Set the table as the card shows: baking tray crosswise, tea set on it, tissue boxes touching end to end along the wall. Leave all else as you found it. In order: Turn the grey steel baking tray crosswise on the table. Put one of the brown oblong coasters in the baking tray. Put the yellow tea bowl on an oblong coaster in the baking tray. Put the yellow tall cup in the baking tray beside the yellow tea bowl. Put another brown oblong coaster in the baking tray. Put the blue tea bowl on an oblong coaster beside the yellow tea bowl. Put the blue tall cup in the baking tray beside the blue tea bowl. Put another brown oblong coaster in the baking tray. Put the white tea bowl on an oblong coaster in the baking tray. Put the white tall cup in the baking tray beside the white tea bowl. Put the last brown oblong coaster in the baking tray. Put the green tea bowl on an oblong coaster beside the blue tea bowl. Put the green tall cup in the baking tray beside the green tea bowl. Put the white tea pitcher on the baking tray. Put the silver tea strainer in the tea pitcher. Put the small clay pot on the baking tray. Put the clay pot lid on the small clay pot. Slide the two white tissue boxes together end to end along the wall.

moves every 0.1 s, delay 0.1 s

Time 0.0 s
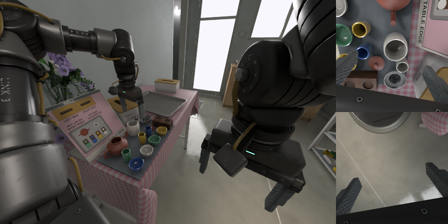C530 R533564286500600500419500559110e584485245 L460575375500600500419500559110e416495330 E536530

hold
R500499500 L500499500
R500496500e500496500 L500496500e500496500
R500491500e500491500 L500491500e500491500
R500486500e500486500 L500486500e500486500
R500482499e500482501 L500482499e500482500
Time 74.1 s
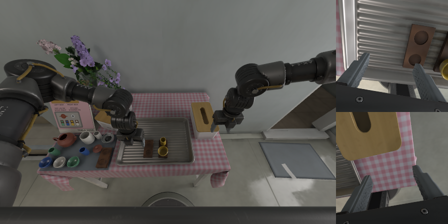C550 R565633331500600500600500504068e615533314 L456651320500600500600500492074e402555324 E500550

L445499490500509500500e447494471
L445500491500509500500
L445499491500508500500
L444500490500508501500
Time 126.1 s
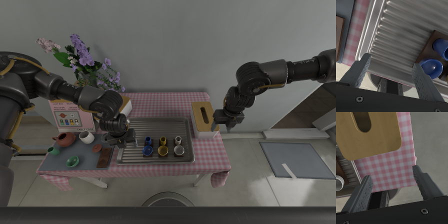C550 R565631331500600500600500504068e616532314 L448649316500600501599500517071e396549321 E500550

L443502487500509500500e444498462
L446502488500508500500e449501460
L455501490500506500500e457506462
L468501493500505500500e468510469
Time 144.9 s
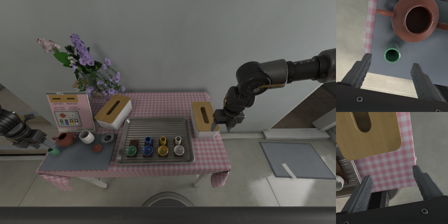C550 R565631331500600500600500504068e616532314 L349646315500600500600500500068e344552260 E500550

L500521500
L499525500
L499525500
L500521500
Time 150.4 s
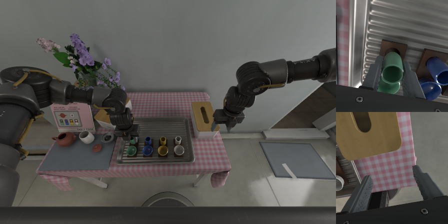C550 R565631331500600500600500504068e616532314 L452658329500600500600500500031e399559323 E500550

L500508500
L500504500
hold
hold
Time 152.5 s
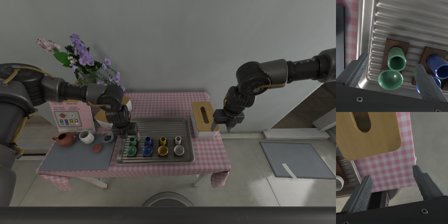C550 R565631331500600500600500504068e615532314 L449651329500600500600500499078e395555321 E500550

L450490505500512500500e461486476
L444495505500513500500e458492471
L442497504500513500500e458494468
L442497504500513500500e463494468
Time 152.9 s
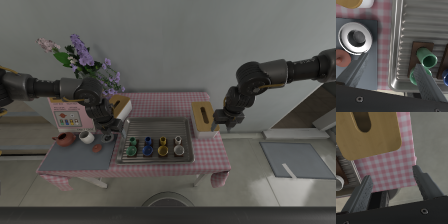C550 R565631331500600500600500504068e615532314 L430646331500600500599500483078e379549312 E500550

L443497505500513500500e465496467
L442498505500513501500
L442497505500513501500
L444497505500513500500
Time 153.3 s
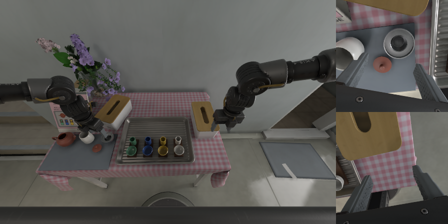C550 R565631331500600500600500504068e616531314 L406644333500600500594500465078e365547298 E500550

L454498504500511500500
L466498503500508501500
L482499501500504501500
hold
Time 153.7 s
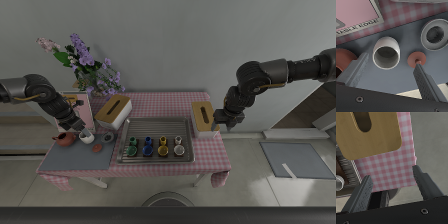C550 R565631331500600500600500504068e616531314 L387643335500600500587500451078e358547289 E500550

L500500500
hold
hold
L500507500
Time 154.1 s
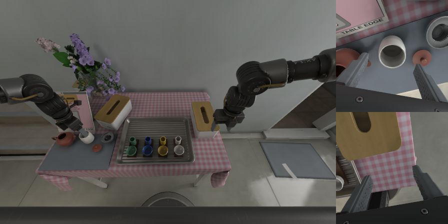C550 R565631331500600500600500504068e615531314 L385643335500600500587500450078e357547288 E500550

L500515500
L500526500
L500531500e505513507
L500531499e505512508
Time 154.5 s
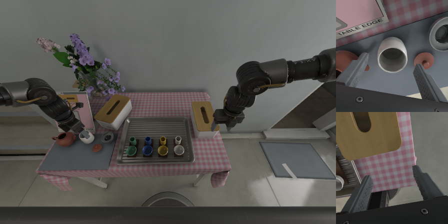C550 R565631331500600500600500504068e615531314 L385649335500600500587500450078e358550290 E500550

L500525500
L500518500
L500512500
L500506499
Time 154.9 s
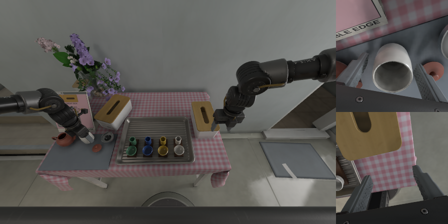C550 R565631331500600500600500504068e616531314 L385660335500600500587500450078e360554292 E500550

hold
hold
L500499500500500500460
L500500500500500500460
L500500500500500500460
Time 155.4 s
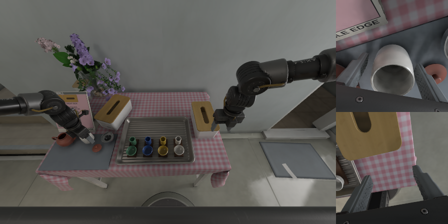C550 R565631331500600500600500504068e616531314 L385661335500600500587500450078e360555293 E500550

L500500500500500500460
L500500500500500500490
L500500500500500500490
L500500500500500500490
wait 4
L500490500
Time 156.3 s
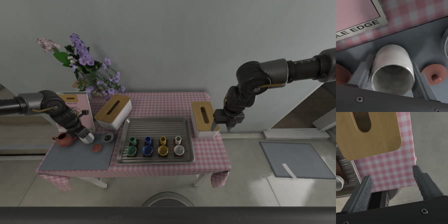C550 R565631331500600500600500504068e616531314 L385662335500600500587500450056e360555293 E500550

L500479500
L501465500
L501456500
L502452500
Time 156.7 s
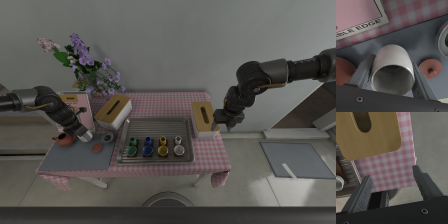C550 R565631331500600500600500504068e616531314 L386654335500600500587500450056e359552291 E500550

L503454500
L509461501
L517470503499498500500
L529483505500496500500e512488515
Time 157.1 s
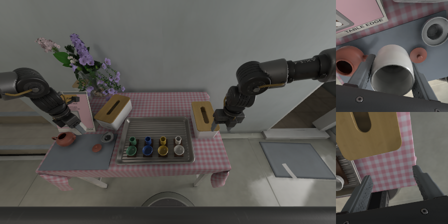C550 R565631331500600500600500504068e616531314 L387636335500600500587500450056e357543288 E500550

L539493507500495500500e518491523
L547503507500494500500e525496530
L552508508500493500500e528503533
L554511509500493500500e532507535
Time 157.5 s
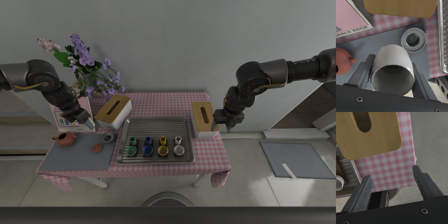C550 R565631331500600500600500504068e616531314 L402632338500600500590500456056e364540296 E500550

L554511509500493499500e536506534
L554511509500493499500e539507533
L554511508500494500500
L555510509500494500500
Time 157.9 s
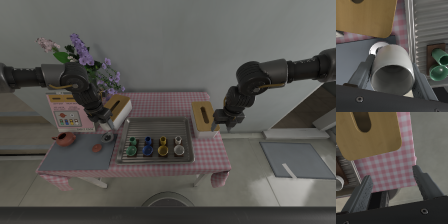C550 R565631331500600500600500504068e616531314 L424637341500600500594500466056e378542310 E500550

L554511509500493500500
L554511509500493499500
L554511509501493500500
L555511509501493500500
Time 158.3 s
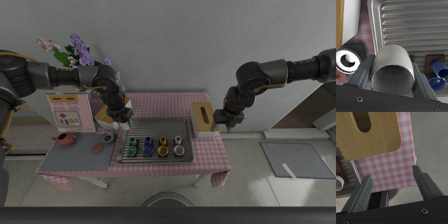C550 R565631331500600500600500504068e615532314 L446642345500600499597500475056e396547322 E500550

L555511509501493500500e552510516
L555511509500494499500e551509514
L554511508500494500500
L554511508500493500500
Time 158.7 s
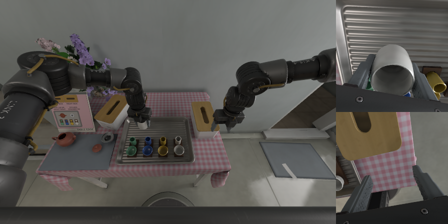C550 R565631331500600500600500504068e615531314 L468646349500600500599500484056e417552329 E500550

L554511509501493500500
L554511509501493500500
L552510509501494500500
L543508507501495499500
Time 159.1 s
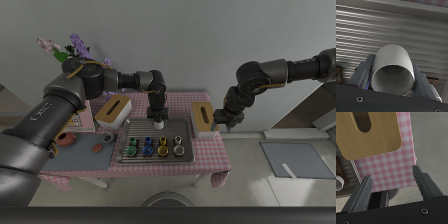C550 R565631331500600500600500504068e615531314 L491651352500600499600500494056e440557330 E500550

L530506505501496499500
L515503503
L505501501500499500500
L500499500
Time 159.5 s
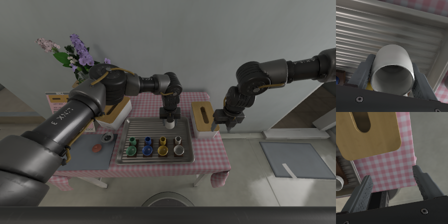C550 R565631331500600500600500504068e615531314 L504654354500600500600500500056e454561328 E500550

hold
hold
L500506500
L499513500
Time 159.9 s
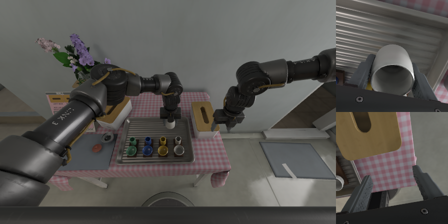C550 R565631331500600500600500504068e615532314 L504654354500600500600500500056e455561328 E500550

L499518499
L500517499
L500514499
L500508500
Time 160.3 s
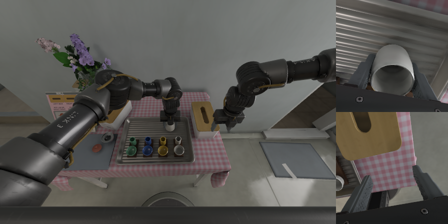C550 R565631331500600500600500504068e615531314 L504661354500600500600500500056e456565327 E500550

hold
L500501500
hold
hold
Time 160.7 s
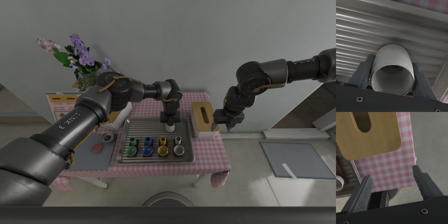C550 R565631331500600500600500504068e615532314 L504663354500600500600500500056e457567327 E500550

hold
L500499500500500500532
hold
hold
hold
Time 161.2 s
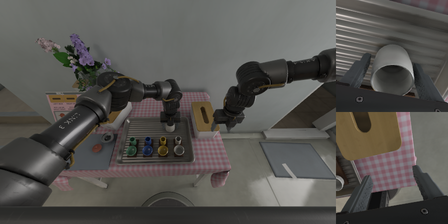C550 R565631331500600500600500504068e615532314 L504663354500600500600500500078e457567327 E500550

hold
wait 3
L499499500
L499491500
L499480500
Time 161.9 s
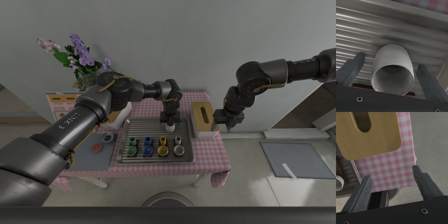C550 R565631331500600500600500504068e615531314 L504662354500600500600500500088e457567327 E500550

L498468499
L495461499e489468505
L488462497e483463505
L478470495e474470505
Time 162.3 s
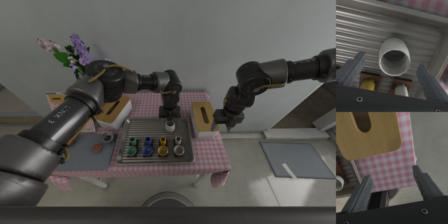C550 R565631331500600500600500504068e615532314 L503649354500600500600500500088e453558329 E500550

L465483493e461482505
L455492491
L448499489
L445502489
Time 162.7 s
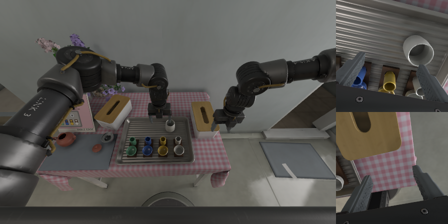C550 R565631331500600500600500504068e615532314 L488643351500600500600500500088e439549330 E500550

L444504489
L444504488
L444504488
L444504488
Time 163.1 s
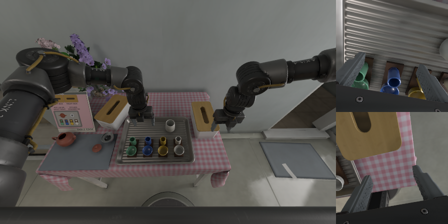C550 R565631331500600500600500504068e615532314 L465644346500600500600500500088e416549328 E500550

L444505488e450496483
L443505488e452497479
L445504489e453498477
L443504488e453505473
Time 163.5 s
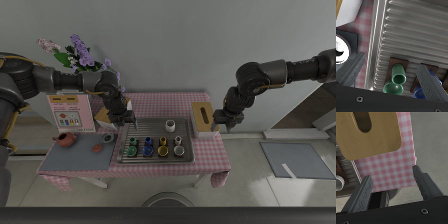C550 R565631331500600500600500504068e615531314 L442646342500600500600500500088e395548321 E500550

L444502489e453504470
L446505488e459504470
L455504490
L468501493
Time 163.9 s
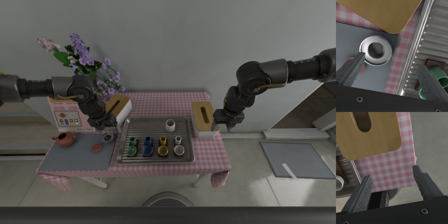C550 R565630331500600500600500504068e616531314 L420647337500600500600500500088e376550309 E500550

L484501496
hold
hold
L500500501
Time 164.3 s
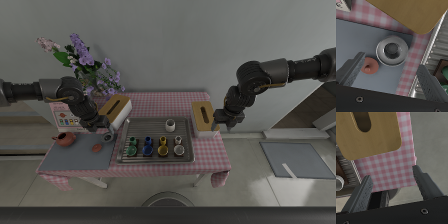C550 R565630331500600500600500504068e616531314 L414648336500600500600500500088e370550304 E500550

hold
L500503500
L500509499
L500516499
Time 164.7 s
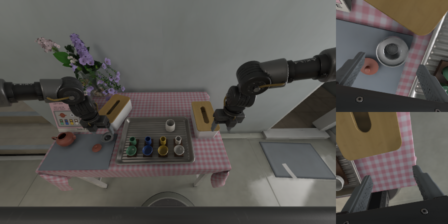C550 R565630331500600500600500504068e616531314 L414648336500600500600500500088e370550304 E500550

L500523500
L500526500
L501524500
L500519500
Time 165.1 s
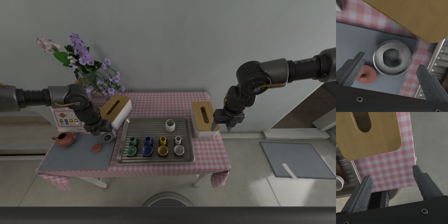C550 R565630331500600500600500504068e616531314 L414658336500600500600500500088e372555305 E500550

L500513500
L500508499
hold
hold
